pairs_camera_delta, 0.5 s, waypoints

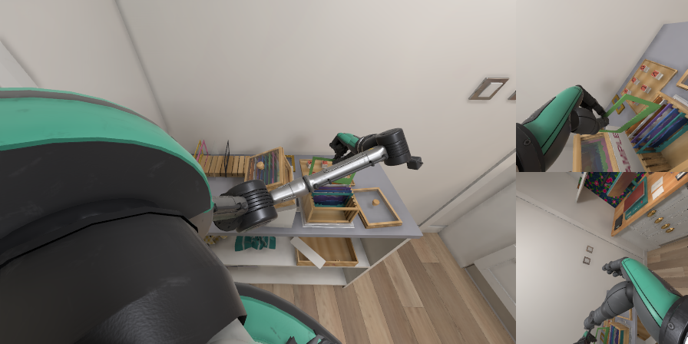R 566 119 43, -24 -72 65, 92 5 39, 96, tips 15 -12 123, 21 106 124, 4 106 125, -13 107 122, -28 104 102. L 255 -38 624, -34 48 81, -18 81 -56, 0, tips 15 -41 124, 16 -54 126, 6 -44 67, -10 -41 59, -22 -41 54. Base. Head 45 46. Camera 670, 0 -69 -72

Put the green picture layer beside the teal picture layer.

R: position x=+0 y=+0 z=-1 | L: position x=+11 y=+47 z=-31 rotation rx=-0.9 ry=-8.8 rz=-8.4 thumb thumb_x=+1 thumb_y=-8 thumb_z=-3 index index_x=+1 index_y=+8 index_z=-2 middle middle_x=+0 middle_y=+0 middle_z=+0 ring ring_x=+0 ring_y=+0 ring_z=+0 little little_x=+0 little_y=+0 little_z=+0 | base forward=+0 left=+0 turn_left=+0.0 | head pan=-0.1 tilt=+0.0
